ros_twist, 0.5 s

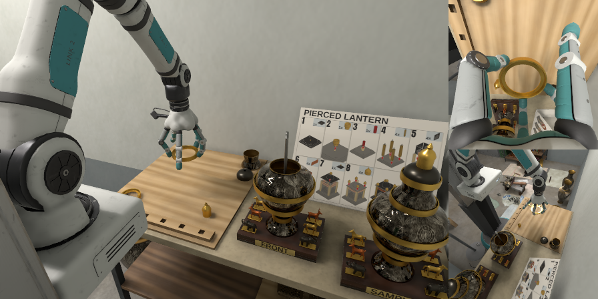R 561 39 165, 0 0 -100, 60 -80 0, 85, tips 0 -50 146, 95 -31 143, 29 40 146, -30 41 146, -97 -31 142. Base. Camera -187 -435 641, 80 36 -48, 38 -92 -5

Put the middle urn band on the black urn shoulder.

twist: {linear: {x: -0.054, y: -0.220, z: 0.146}, angular: {x: 0.00, y: 0.00, z: 0.00}}
gripper: {position: 0.070}
thumb: {thumb_x: 0.000, thumb_y: 0.000, thumb_z: 0.000}
index: {index_x: 0.000, index_y: 0.000, index_z: 0.000}
middle: {middle_x: 0.000, middle_y: 0.000, middle_z: 0.000}
ring: {ring_x: 0.000, ring_y: 0.000, ring_z: 0.000}
little: {little_x: 0.000, little_y: 0.000, little_z: 0.000}
cmd_vel: {linear: {x: 0.000, y: 0.000}, angular: {z: 0.000}}
